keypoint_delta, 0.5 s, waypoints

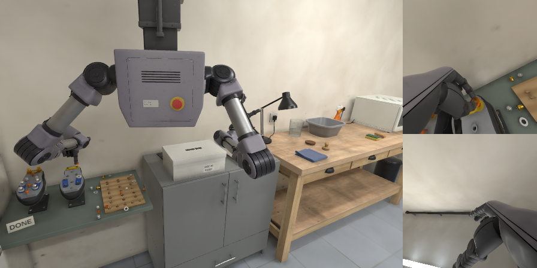R 253 246 1137, 72 -68 11, -50 -41 76, 96, tips 15 -12 123, 26 105 124, 5 106 125, -16 106 122, -40 102 103. L -683 607 1160, 1 100 0, 60 -1 -80, 0, tips 14 -38 123, 21 -57 124, 5 -44 63, -12 -42 56, -28 -39 51. Base. Camera 813, 1 34 94, 100 -3 0

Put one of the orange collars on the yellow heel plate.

R500500500 L499507501501500499501501499t503490496i499508497m500500500r500500501l500500500 B500500500
